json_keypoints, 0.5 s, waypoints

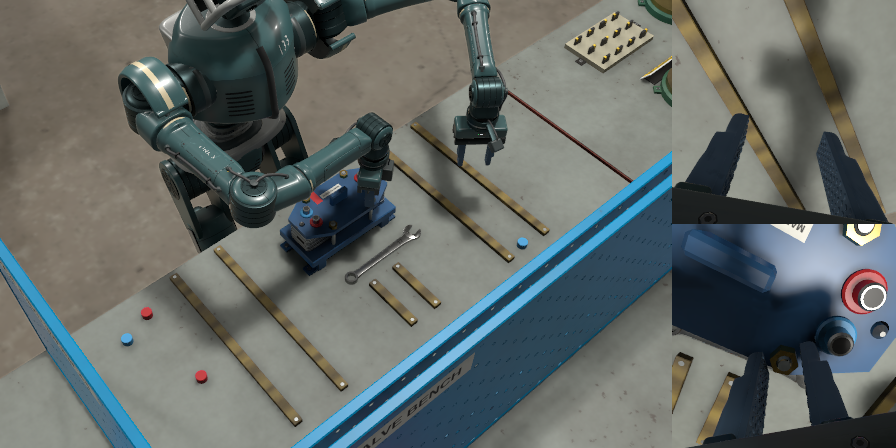R 359 102 949, 0 0 -100, -63 77 0, 25. L 438 347 962, 0 0 -100, -62 -78 0, 52. Base. Camera 1197 -698 2364, -47 39 -80, 64 77 0
{"right": {"points": [359.3, 101.7, 1069.2, 373.4, 84.8, 949.1, 345.0, 119.4, 949.3]}, "left": {"points": [437.3, 347.4, 1082.1, 415.3, 319.5, 962.0, 460.1, 375.5, 962.2]}, "base": [0.0, 0.0, 0.000]}

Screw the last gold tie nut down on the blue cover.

{"right": {"points": [359.4, 101.7, 1069.4, 365.7, 94.5, 949.4, 352.7, 109.6, 949.4]}, "left": {"points": [437.2, 347.6, 1082.1, 415.2, 319.6, 962.0, 460.0, 375.7, 962.2]}}
